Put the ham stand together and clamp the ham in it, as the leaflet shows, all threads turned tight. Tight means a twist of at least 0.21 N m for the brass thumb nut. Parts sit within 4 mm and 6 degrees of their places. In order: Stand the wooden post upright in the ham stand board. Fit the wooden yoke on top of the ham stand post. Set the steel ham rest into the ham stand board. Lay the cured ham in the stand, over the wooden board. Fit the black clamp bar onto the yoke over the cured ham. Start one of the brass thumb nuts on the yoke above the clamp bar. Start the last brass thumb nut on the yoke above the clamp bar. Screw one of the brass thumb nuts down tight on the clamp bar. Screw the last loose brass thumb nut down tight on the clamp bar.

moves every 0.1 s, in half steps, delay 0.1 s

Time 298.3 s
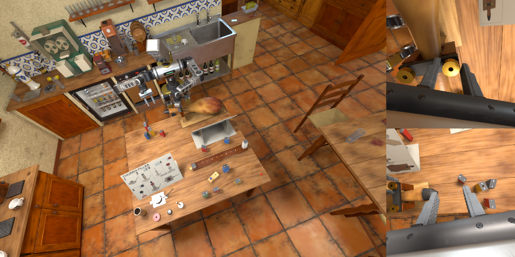C556 R372756488522587456410500455045e296736530 L430791496500600500507500400038e480742547

hold
hold
L500500500500502500462
hold
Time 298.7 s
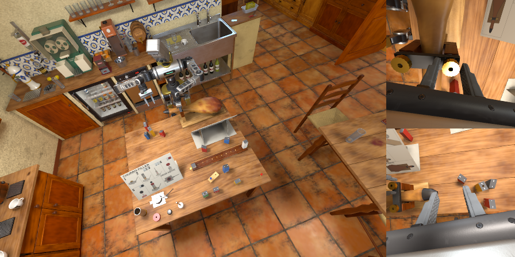C556 R372756488522587456410500455045e296736530 L430791496500600500517500401038e480742547

hold
hold
L500500500500508500500
L500500500500546500500
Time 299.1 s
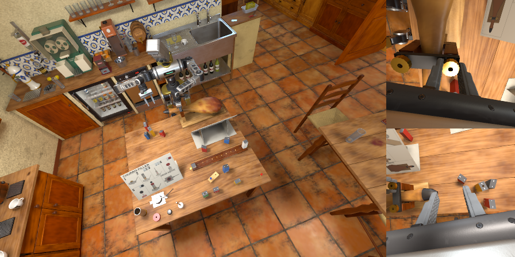C556 R372756488522587456410500455045e296736530 L430791496500600500514500401027e480742547

L500500500500588500500
L500500500500610500500
L500500500500614500500
L500500500500614500500
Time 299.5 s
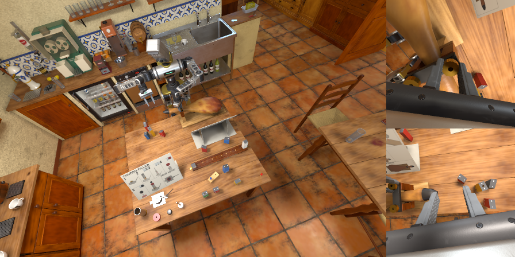C556 R372756488522587456410500455045e296736530 L430791496500600500454500411027e480743547

L500500500500614500500
L500500500500614500500
L500500500500614500500
L500500500501614502500
